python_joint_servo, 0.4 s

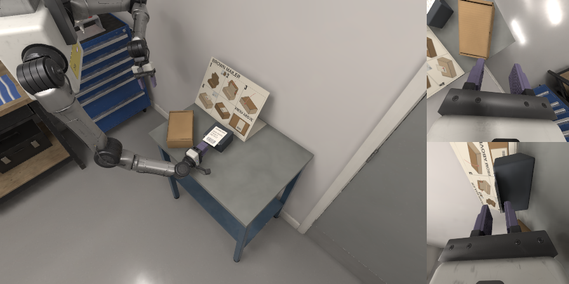R joints 9 10 7 56 118 -54 -30, 545 -263 926, 79 61 0, 0 0 -100, 26. L joints 77 33 -106 131 58 -58 0, 338 28 1135, 6 -39 -92, -96 22 -15, 50. Torso joints 584. Base. Camera 412 -1005 1949, 14 59 -79, 97 -25 -1
right.servo_j([0.158, 0.176, 0.117, 0.978, 2.063, -0.940, -0.517])
right.gripper.move(0.026)
left.servo_j([1.349, 0.578, -1.848, 2.278, 1.010, -1.015, -0.005])
left.gripper.move(0.050)
torso.move(0.584)
base.move(0.000, 0.000, 0.000)

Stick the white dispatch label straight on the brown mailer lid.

right.servo_j([0.173, 0.171, 0.112, 0.963, 2.056, -0.933, -0.520])
left.servo_j([1.349, 0.579, -1.848, 2.277, 1.011, -1.014, -0.007])
